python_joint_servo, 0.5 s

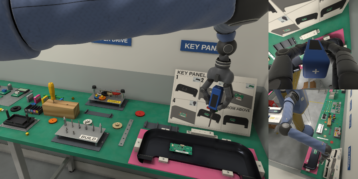R joints 109 63 -128 72 -73 13 -152, 759 -768 204, -1 -1 -100, -34 -94 1, 36, tips 0 -28 176, 15 30 178, -15 30 178. Torso joints 801. Base. Camera -143 -681 680, 84 29 -45, 33 -94 2
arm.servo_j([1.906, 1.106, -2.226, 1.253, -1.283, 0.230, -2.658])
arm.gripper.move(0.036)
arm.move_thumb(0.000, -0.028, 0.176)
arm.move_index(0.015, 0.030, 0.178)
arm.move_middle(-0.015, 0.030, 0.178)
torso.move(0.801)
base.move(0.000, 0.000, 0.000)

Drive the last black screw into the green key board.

arm.servo_j([1.840, 1.077, -2.225, 1.181, -1.225, 0.244, -2.684])
arm.gripper.move(0.021)
arm.move_thumb(0.000, -0.001, 0.165)
arm.move_index(0.015, 0.007, 0.171)
arm.move_middle(-0.015, 0.008, 0.171)
